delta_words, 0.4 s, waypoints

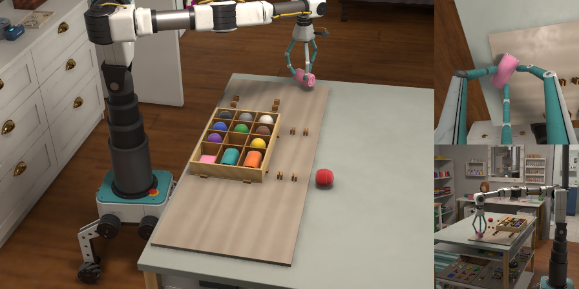R 279 1077 2062, 1 100 0, -79 1 -61, 50, tips 0 -30 201, 28 16 202, -28 16 202. Base. Camera 1158, -2 56 83, 100 4 0

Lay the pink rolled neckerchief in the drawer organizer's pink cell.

R left 44 up 52 near 57 cw 6 close 14t500508498i497494499m502495499 B500500500
